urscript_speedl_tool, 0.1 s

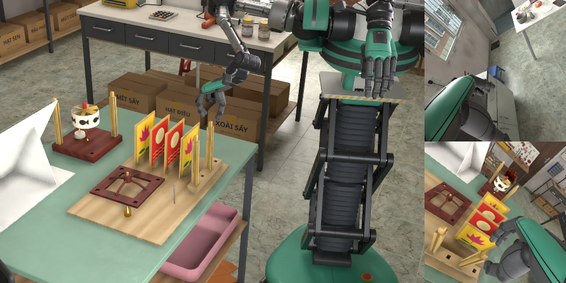R 24 820 1595, 0 100 -1, -90 0 44, 34, tips 15 22 124, 24 71 126, 7 71 125, -10 40 66, -21 39 60. L 415 573 1313, 0 100 0, 10 0 100, 96, tips 15 12 123, 21 -106 124, 4 -106 125, -13 -107 122, -28 -104 102. Base. Camera 1056, 2 50 87, 100 -3 0

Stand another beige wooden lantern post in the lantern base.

speedl(in_tool([0.000, -0.002, 0.055, 0.00, 0.00, 0.00]), a=5) # right
rq_move(167) # right
set_thumb([-0.001, 0.018, 0.003]) # right
set_index([0.000, -0.012, 0.003]) # right
set_middle([0.000, -0.010, 0.000]) # right
set_ring([0.000, 0.000, 0.000]) # right
set_little([0.000, 0.000, 0.000]) # right
speedl(in_tool([0.000, 0.000, 0.000, 0.00, 0.00, 0.00]), a=5) # left
rq_move(0) # left
set_thumb([0.000, 0.000, 0.000]) # left
set_index([0.000, 0.000, 0.000]) # left
set_middle([0.000, 0.000, 0.000]) # left
set_ring([0.000, 0.000, 0.000]) # left
set_little([0.000, 0.000, 0.000]) # left
set_base([0.000, 0.000, 0.00])
